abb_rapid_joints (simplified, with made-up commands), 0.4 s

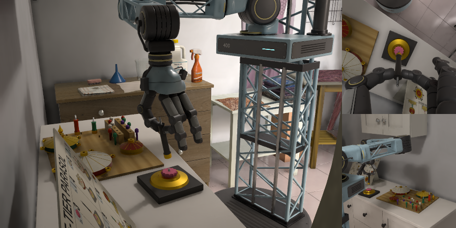R joints 28 87 84 98 -88 83 -29, 715 226 975, 0 1 -100, -17 99 1, 12, tips 0 -21 158, 30 94 177, 0 14 159, -30 95 176. Torso joints 642. Base. Camera 1205 898 1283, -58 -76 -30, -79 61 -2
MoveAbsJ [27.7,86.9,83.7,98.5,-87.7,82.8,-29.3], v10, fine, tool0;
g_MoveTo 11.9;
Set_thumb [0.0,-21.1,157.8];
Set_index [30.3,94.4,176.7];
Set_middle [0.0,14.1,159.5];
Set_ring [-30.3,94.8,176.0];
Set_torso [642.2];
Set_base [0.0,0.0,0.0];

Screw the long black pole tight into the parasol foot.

MoveAbsJ [30.4,86.2,81.3,107.9,-97.9,77.5,-20.9], v100, fine, tool0;
g_MoveTo 0.0;
Set_thumb [0.0,-17.0,156.3];
Set_middle [0.0,6.9,156.0];
Set_ring [-30.3,94.9,176.0];
Set_torso [634.2];
